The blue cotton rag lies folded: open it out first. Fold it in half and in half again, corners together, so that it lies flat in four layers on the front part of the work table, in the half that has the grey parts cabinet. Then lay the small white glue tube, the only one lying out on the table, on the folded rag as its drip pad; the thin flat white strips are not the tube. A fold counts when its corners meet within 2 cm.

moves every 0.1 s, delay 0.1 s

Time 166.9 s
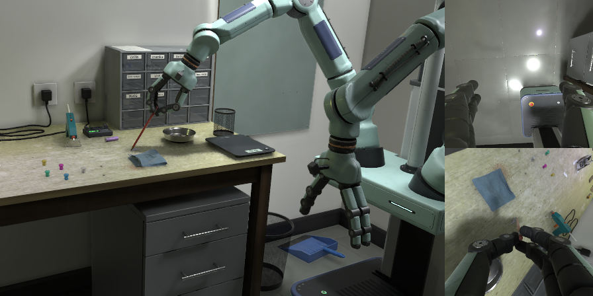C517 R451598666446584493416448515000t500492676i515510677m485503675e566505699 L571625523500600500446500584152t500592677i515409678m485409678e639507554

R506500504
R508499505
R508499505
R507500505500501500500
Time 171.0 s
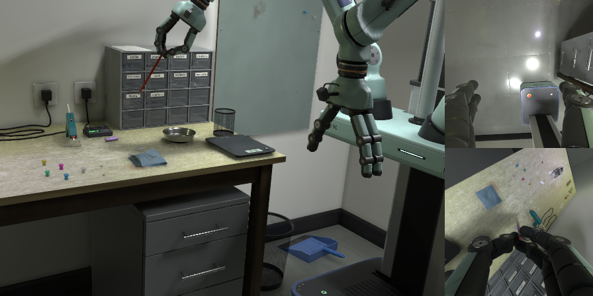C517 R456551669446584494416448516000t500492676i515510677m485503675e572461703 L571584523500600500446500584152t500592677i515409678m485409678e639466554

R520520484510499504500
R522523482512500504500
R524526481513500504500
R525527480514499505500
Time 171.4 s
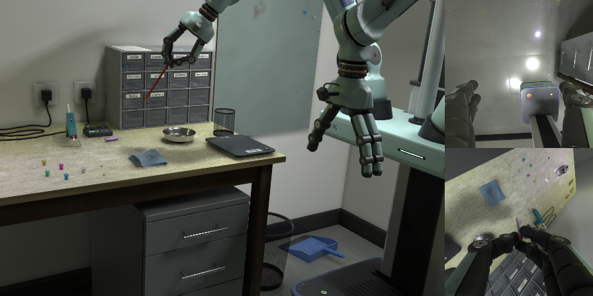C517 R462557664443582502419443509000t500492676i515510677m485503675e573460697 L571584523500600500446500584152t500592677i515409678m485409678e639466554

R526527479515499505500
R527528478515499506500
R527529479515499506500
R527529479515500505500
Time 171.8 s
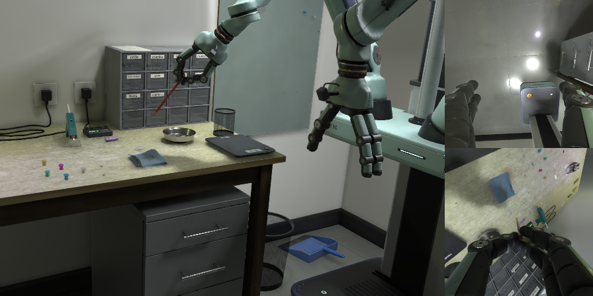C517 R474570654437575520423436493000t500492676i515510677m485503675e571460682 L571584523500600500446500584152t500592677i515409678m485409678e639466554

R525528480515500505500
R524527481515499505500
R522526483515500504500
R520525485516501502500
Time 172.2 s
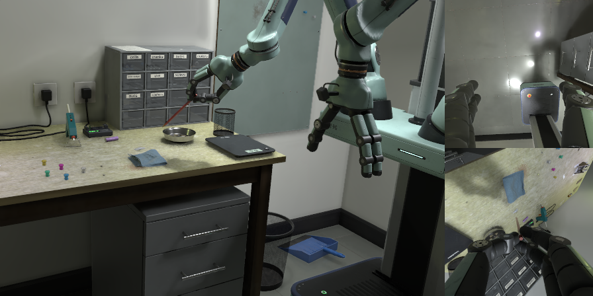C517 R484581646432565533427434480000t500492676i515510677m485503675e570467659 L571584523500600500446500584152t500592677i515409678m485409678e639466554

R516523486516501500500
R513521488517502498500
R511520491517503497500
R510519491517503497500
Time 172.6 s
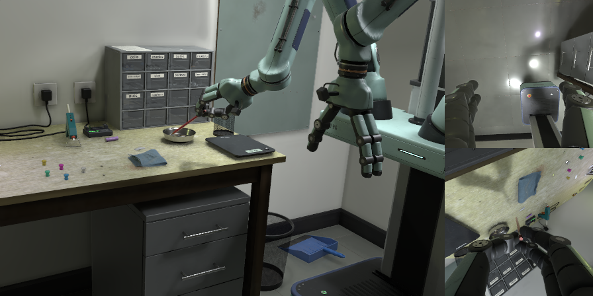C517 R491591640431554548428440465000t500492676i515510677m485503675e570478637 L571584522500600500446500584152t500592677i515409678m485409678e639466554

R510518492517503498500
R510518492517502498500
R509519492517502498500
R509519492517503498500
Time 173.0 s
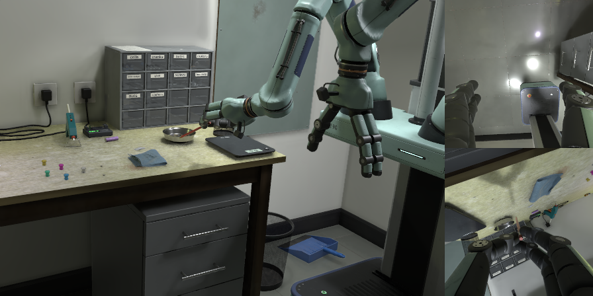C517 R496600636436541565424455453000t500492676i515510677m485503675e571493620 L571584523500600500446500584152t500592677i515409678m485409678e639466554

R510519492518503497500
R510519492518502497500
R510519493517502498500
R509519493517502498500
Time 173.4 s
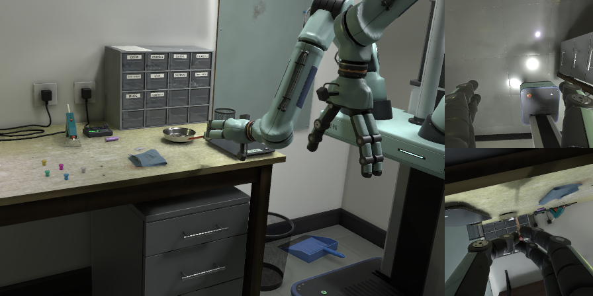C517 R500608633441525576420472447000t500492676i515510677m485503675e574512607 L571584523500600500446500584152t500592677i515409678m485409678e639466554

R509519493517502498500
R509519492517502498500
R509519493516502498500
R508519495514502498500
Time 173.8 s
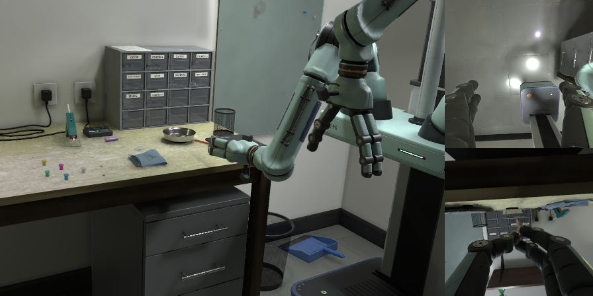C517 R504615630444507583417489445000t500492676i515510677m485503675e579533598 L571584523500600500446500584152t500592677i515409678m485409678e639466554

R505517497510502499500
R502516498
R501516499
R500516500
